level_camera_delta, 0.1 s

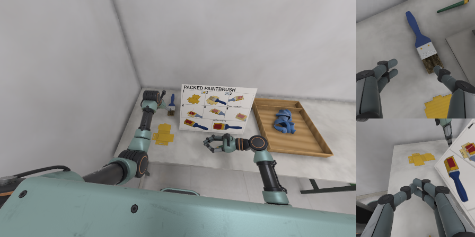R 156 611 266, -85 47 23, 26 0 96, 0, tips 0 -6 145, 12 2 146, -12 2 146. L -101 631 547, 14 87 48, 86 13 -49, 74, tips 0 46 146, 12 -45 146, -12 -45 146. Base. Camera 704, 0 82 58, 100 0 0

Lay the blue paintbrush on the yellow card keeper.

R500500500500500500500t500500500i500499500m500499500 L514500515497482497499t500500500i500500500m500500500 B500500500
